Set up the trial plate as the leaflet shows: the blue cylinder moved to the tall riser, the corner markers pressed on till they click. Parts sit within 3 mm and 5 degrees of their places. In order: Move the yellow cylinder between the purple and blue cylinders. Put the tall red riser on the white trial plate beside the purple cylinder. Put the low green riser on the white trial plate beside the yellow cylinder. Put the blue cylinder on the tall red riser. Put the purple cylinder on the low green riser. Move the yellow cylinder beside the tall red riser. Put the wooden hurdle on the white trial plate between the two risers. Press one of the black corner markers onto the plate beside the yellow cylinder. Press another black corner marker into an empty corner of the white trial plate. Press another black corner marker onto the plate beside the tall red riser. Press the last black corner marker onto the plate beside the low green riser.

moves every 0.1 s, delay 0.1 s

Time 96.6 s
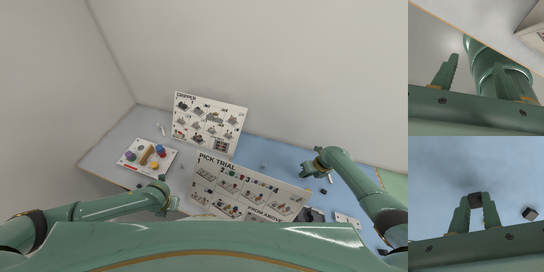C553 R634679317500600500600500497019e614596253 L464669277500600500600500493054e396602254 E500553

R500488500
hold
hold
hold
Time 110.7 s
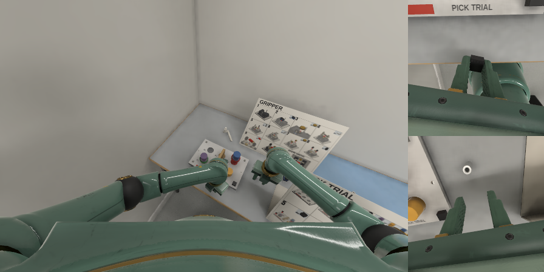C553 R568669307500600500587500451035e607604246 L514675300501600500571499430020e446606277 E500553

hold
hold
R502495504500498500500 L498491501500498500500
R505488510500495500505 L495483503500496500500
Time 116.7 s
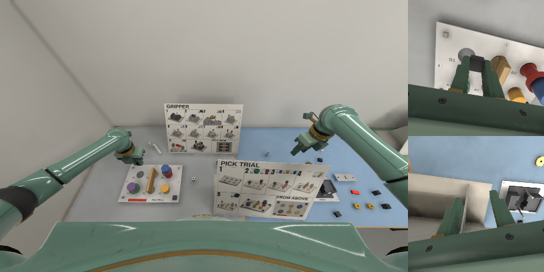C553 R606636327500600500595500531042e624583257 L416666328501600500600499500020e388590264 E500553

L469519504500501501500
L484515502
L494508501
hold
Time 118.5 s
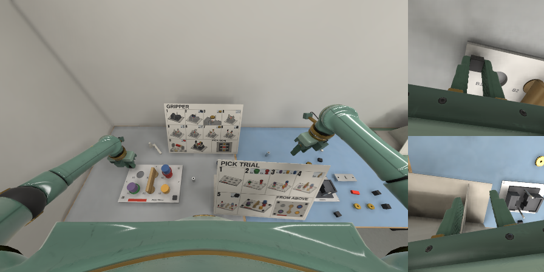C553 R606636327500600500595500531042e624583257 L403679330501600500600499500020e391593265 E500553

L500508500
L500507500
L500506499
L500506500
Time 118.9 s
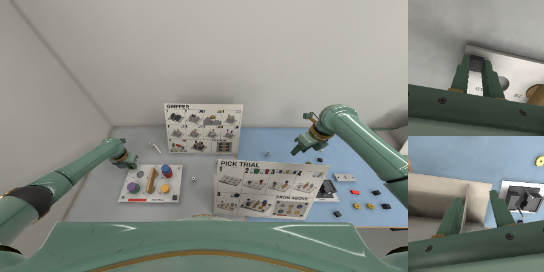C553 R606636327500600500595500531042e624583257 L403682331501600501600499500020e393594266 E500553

hold
hold
L500502500
L500500500
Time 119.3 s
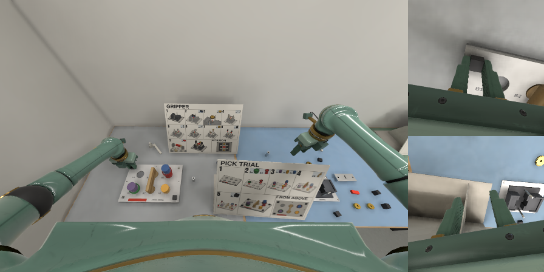C553 R606636327500600500595500531042e624583257 L403682331501600501600499500020e393594267 E500553

L500499500
hold
hold
L500499500500500500515
hold
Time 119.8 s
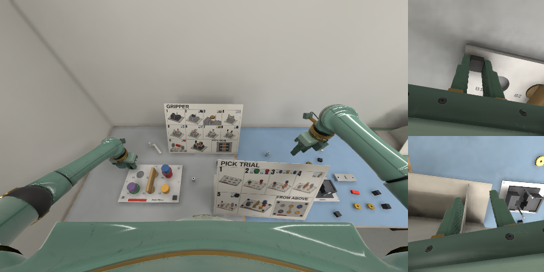C553 R606636327500600500595500531042e624583257 L403682330501600500600499500020e393594266 E500553

hold
hold
R504500499 L500497499
R511501499 L500491499
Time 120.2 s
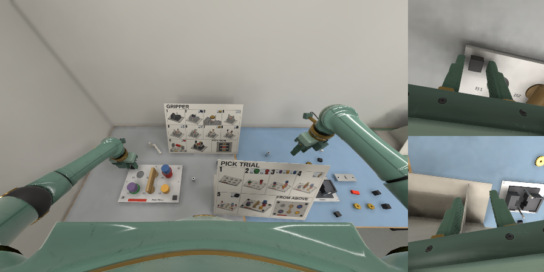C553 R606636327500600500595500531042e624583257 L403682330501600501600499500035e393594266 E500553

R523502497499500500500 L500483500
R537504494498500499500 L500475500500500501500
R546505490497500499500 L500474500
R549506486497501499500 L500480500
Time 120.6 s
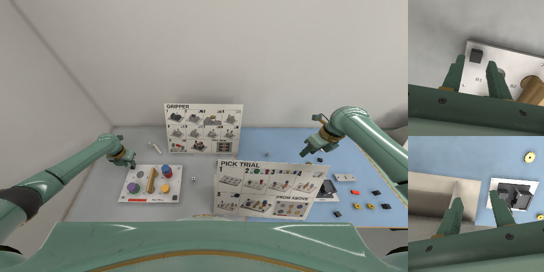C553 R618637325501600498595500531042e626581255 L403674330500600501600500499035e390592264 E500553

R548509481498501499500 L500489500
R545514478498500499500e505497485 L500496499
R540520474497500499500
R535524470497500498500
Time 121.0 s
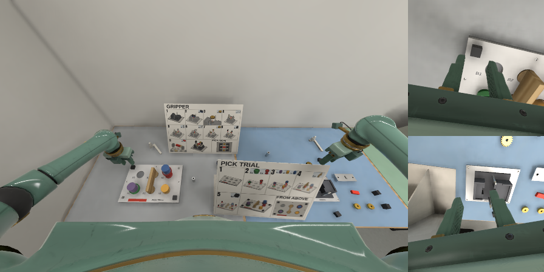C553 R639642316501600494595501530042e629577249 L403670330500600501600500499035e387589264 E500553

R531526467497500498500 L500500500
R527526463497501498500
R523526460497501499500
R520525458498500499500
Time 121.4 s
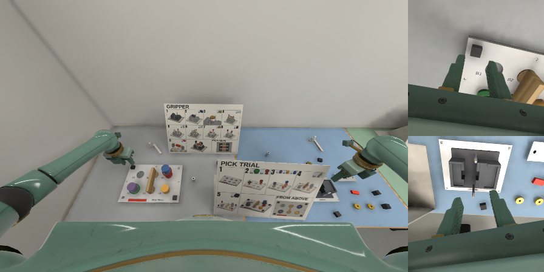C553 R652654301503599489595500530042e631577242 L403670330500600500600500499035e387589264 E500553

R515524456498500499500
R511524454497501499500
R508525456497501499500
R505529460498500499500
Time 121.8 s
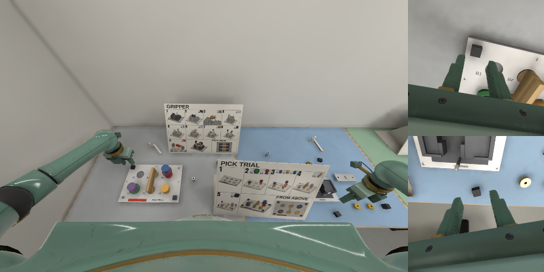C553 R658665282504599485596500529042e632576232 L403670330500600500600500499035e387589264 E500553

R502528472499500499500
R501523486
R500514495
R499506499
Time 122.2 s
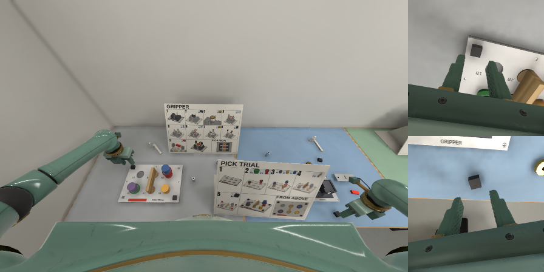C553 R659676272505599484596500529042e629580228 L403670330500600500600500500035e387589264 E500553

hold
hold
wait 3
R501499500
hold
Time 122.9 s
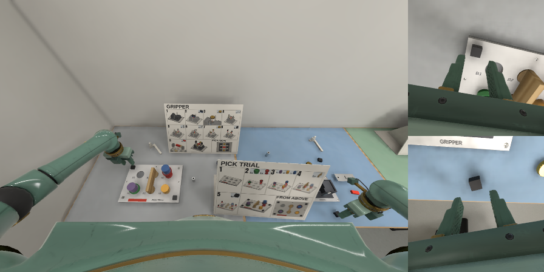C553 R659676272505599484596500529042e629581228 L403670330500600500600500500035e387589264 E500553

hold
hold
R500505501500499500500
R500510502499498500500
R499516503499498500500
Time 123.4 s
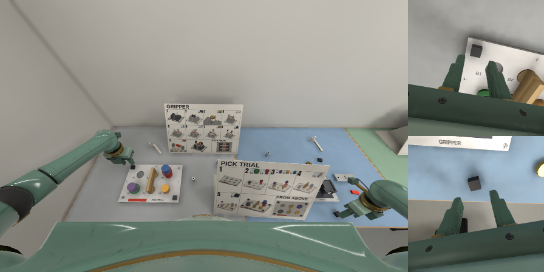C553 R659677272505599484595500530042e628582228 L403670330500600500600500499035e387589264 E500553

R499520502500498500500
R499518501
R500512500
R500506500
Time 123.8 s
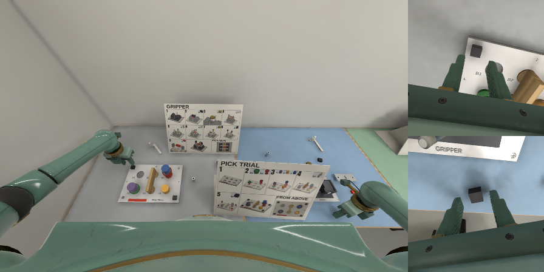C553 R659685273505598483595501532042e624588233 L403670330500600500600500499035e387589264 E500553

hold
hold
R500499500
R500499500500500500467
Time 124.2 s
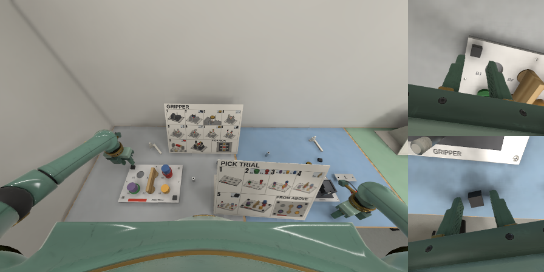C553 R659686273505598483595500532042e623589234 L403670330500600500600500499035e387589264 E500553

hold
hold
hold
R500499500
R500494500
